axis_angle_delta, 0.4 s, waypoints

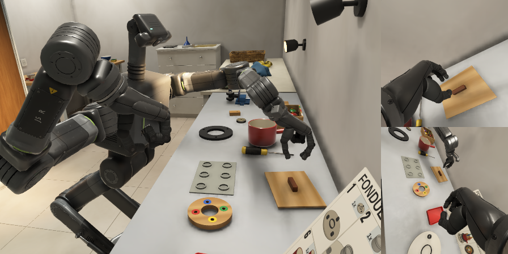R 384 -467 1083, 0 0 -100, 57 82 0, 1, tips 18 34 107, 19 59 108, 7 43 74, -10 40 66, -22 39 60. L 628 -42 909, 0 0 -100, -93 -36 0, 30, tips 15 -24 124, 24 -70 125, 6 -69 125, -10 -40 67, -22 -39 60. Base. Camera 663 -887 1316, -38 85 -35, 92 39 -5

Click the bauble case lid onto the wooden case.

right position: 0.0 0.0 0.0; gripper: 0.2; thumb: 0.0 0.0 0.0; index: 0.0 -0.1 0.0; middle: -0.1 0.0 -0.1; ring: 0.0 0.0 0.0; little: 0.0 0.0 0.0
left position: -0.2 0.4 -10.2; rotation: 0.38 0.31 -0.87 0.6; gripper: 3.0; thumb: 0.0 0.1 0.0; index: 0.0 0.1 0.0; middle: 0.0 0.0 0.0; ring: 0.0 0.0 0.0; little: 0.0 0.0 0.0
base: 0.0 0.0 0.0
